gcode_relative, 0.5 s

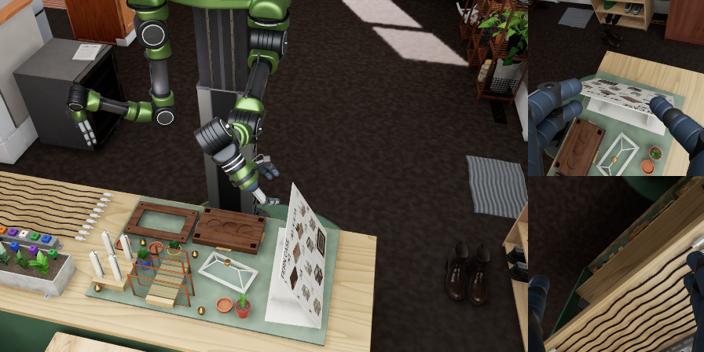R 197 -558 1027, 0 0 -100, 63 78 0, 126, tips 0 -75 146, 12 74 147, -12 74 147. L 699 361 1389, -43 57 -70, 90 31 -30, 64, tips 0 42 146, 12 -40 147, -12 -40 147. Base. Camera 1598 513 2301, -71 -14 -69, -21 98 1

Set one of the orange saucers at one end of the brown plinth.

T1 G91 G1 X0.1 Y0.1 Z-44.3
T2 G91 G1 X-0.9 Y-0.3 Z-44.2 A0.0 B0.0 C0.0 S64.9
